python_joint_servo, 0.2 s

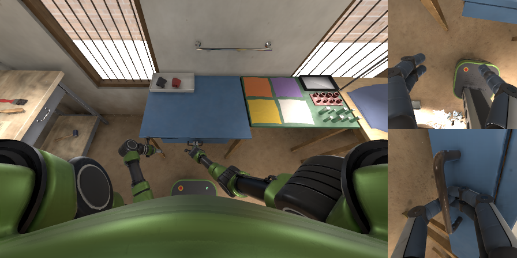R joints -39 7 45 -15 -42 49, 485 -12 672, 82 -1 -57, 57 0 82, 0, tips 0 -4 142, 12 -1 142, -12 -1 142. L joints 27 -20 111 38 -98 63, 354 281 843, 21 6 -98, 3 -100 -6, 93, tips 0 56 146, 12 -54 146, -12 -54 147. Torso joints 719. Base. Head 0 63. Camera 95 1 1705, 45 0 -89, 0 -100 0
right.servo_j([-0.678, 0.129, 0.793, -0.256, -0.731, 0.863])
right.gripper.move(0.000)
right.move_thumb(0.000, -0.004, 0.142)
right.move_index(0.012, -0.001, 0.142)
right.move_middle(-0.012, -0.001, 0.142)
left.servo_j([0.478, -0.341, 1.934, 0.663, -1.703, 1.098])
left.gripper.move(0.093)
left.move_thumb(0.000, 0.056, 0.146)
left.move_index(0.012, -0.054, 0.146)
left.move_middle(-0.012, -0.054, 0.147)
torso.move(0.719)
base.move(0.000, 0.000, 0.000)
head.move(0.001, 1.101)

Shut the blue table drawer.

right.servo_j([-0.658, 0.153, 0.772, -0.240, -0.731, 0.833])
right.move_thumb(0.000, 0.018, 0.128)
right.move_index(0.012, -0.013, 0.135)
right.move_middle(-0.012, -0.013, 0.135)
left.move_thumb(0.000, 0.057, 0.146)
left.move_index(0.012, -0.054, 0.147)
head.move(0.003, 1.100)
